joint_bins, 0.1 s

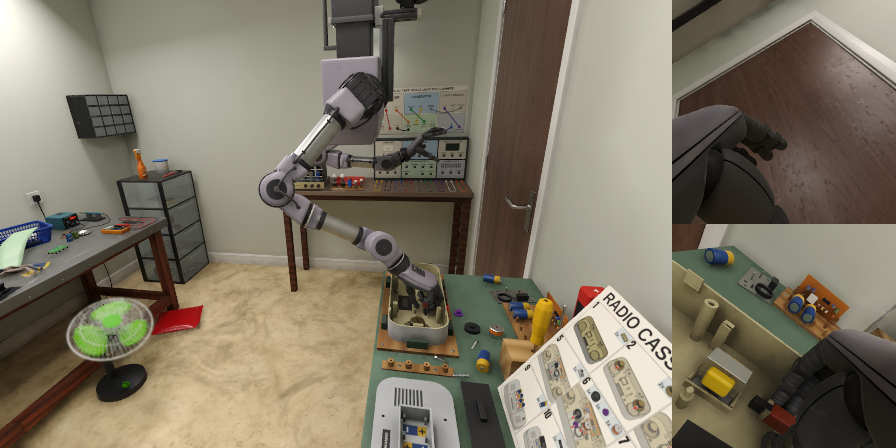R joints -48 26 113 1 -23 26, 234 -373 31, 9 1 -100, 100 0 9, 22, tips 15 28 124, 22 64 126, 5 66 125, -11 40 66, -27 38 59. L joints -52 10 140 10 30 0, 311 269 381, 98 -14 -16, -17 -4 -98, 96, tips 15 12 123, 26 -105 124, 5 -106 125, -16 -106 122, -40 -102 103. Torso joints 587. Base. Camera 170 -1213 590, -20 91 -35, 98 19 -4

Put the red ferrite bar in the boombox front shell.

126 131 130 126 127 133 50 128 129 127 128 126 127 128 128 128 128 128 128 128 128 128 128 127 128 127 128 129 255 128 128 128 128 128 128 128 128 128 128 128 128 128 128 128 128 128 128 128
